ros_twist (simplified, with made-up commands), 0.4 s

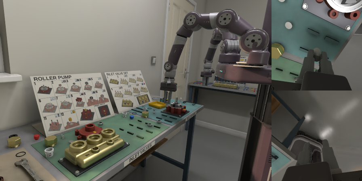R 132 -590 152, 0 -1 -100, -79 -62 1, 24. L 430 35 108, 0 0 -100, -99 14 0, 14. Base. Camera 364 1067 378, 25 -95 -20, -96 -27 5

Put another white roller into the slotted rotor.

right_twist: {linear: {x: 0.000, y: 0.000, z: 0.000}, angular: {x: 0.00, y: 0.00, z: 0.00}}
right_gripper: {position: 0.024}
left_twist: {linear: {x: -0.080, y: -0.197, z: 0.000}, angular: {x: 0.00, y: 0.02, z: -0.45}}
left_gripper: {position: 0.000}
cmd_vel: {linear: {x: 0.000, y: 0.000}, angular: {z: 0.000}}
